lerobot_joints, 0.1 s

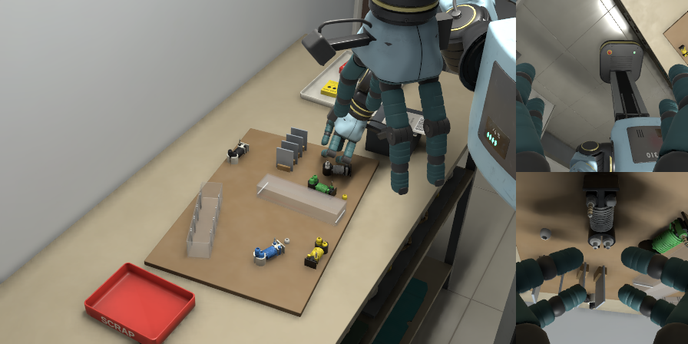R joints 60 125 -123 129 13 -21 -10, 194 -495 61, 38 -17 -91, 40 92 0, 27, tips 18 -21 109, 19 22 109, -19 22 109, -19 -21 109. L joints 155 10 -147 46 -24 115 -72, 463 196 634, 0 0 -100, 0 -100 0, 112, tips 19 66 131, 19 -66 131, -19 -66 131, -19 66 131. Torso joints 776. Base. Camera 766 705 1040, -25 -75 -61, -95 32 0
{"right_j1.pos": 59.8, "right_j2.pos": 124.5, "right_j3.pos": -123.4, "right_j4.pos": 128.9, "right_j5.pos": 13.0, "right_j6.pos": -21.4, "right_j7.pos": -10.2, "right_grip.pos": 24, "right_thumb_x.pos": 18.3, "right_thumb_y.pos": -21.1, "right_thumb_z.pos": 108.8, "right_index_x.pos": 18.6, "right_index_y.pos": 21.8, "right_index_z.pos": 109.3, "right_middle_x.pos": -18.6, "right_middle_y.pos": 21.5, "right_middle_z.pos": 108.6, "right_ring_x.pos": -18.6, "right_ring_y.pos": -21.4, "right_ring_z.pos": 109.1, "left_j1.pos": 155.1, "left_j2.pos": 9.7, "left_j3.pos": -146.5, "left_j4.pos": 46.0, "left_j5.pos": -23.5, "left_j6.pos": 115.3, "left_j7.pos": -72.4, "left_grip.pos": 100, "left_thumb_x.pos": 18.6, "left_thumb_y.pos": 66.1, "left_thumb_z.pos": 131.1, "left_index_x.pos": 18.6, "left_index_y.pos": -66.1, "left_index_z.pos": 131.0, "left_middle_x.pos": -18.6, "left_middle_y.pos": -66.1, "left_middle_z.pos": 131.0, "left_ring_x.pos": -18.6, "left_ring_y.pos": 66.1, "left_ring_z.pos": 131.0, "t1.pos": 776.1, "forward.pos": 0.0, "left.pos": 0.0, "turn_left.pos": 0.0}

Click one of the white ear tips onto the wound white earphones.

{"right_j1.pos": 59.3, "right_j2.pos": 124.3, "right_j3.pos": -122.7, "right_j4.pos": 128.5, "right_j5.pos": 14.3, "right_j6.pos": -21.5, "right_j7.pos": -9.8, "right_grip.pos": 22, "right_thumb_x.pos": 18.3, "right_thumb_y.pos": -18.6, "right_thumb_z.pos": 108.8, "right_index_x.pos": 18.6, "right_index_y.pos": 19.3, "right_index_z.pos": 109.3, "right_middle_x.pos": -18.6, "right_middle_y.pos": 19.2, "right_middle_z.pos": 108.7, "right_ring_x.pos": -18.6, "right_ring_y.pos": -19.0, "right_ring_z.pos": 109.1, "left_j1.pos": 155.1, "left_j2.pos": 9.7, "left_j3.pos": -146.6, "left_j4.pos": 46.0, "left_j5.pos": -23.5, "left_j6.pos": 115.3, "left_j7.pos": -72.4, "left_grip.pos": 100, "left_thumb_x.pos": 18.6, "left_thumb_y.pos": 66.1, "left_thumb_z.pos": 131.1, "left_index_x.pos": 18.6, "left_index_y.pos": -66.1, "left_index_z.pos": 131.0, "left_middle_x.pos": -18.6, "left_middle_y.pos": -66.1, "left_middle_z.pos": 131.0, "left_ring_x.pos": -18.6, "left_ring_y.pos": 66.1, "left_ring_z.pos": 131.0, "t1.pos": 776.1, "forward.pos": 0.2, "left.pos": -0.1, "turn_left.pos": 0.0}
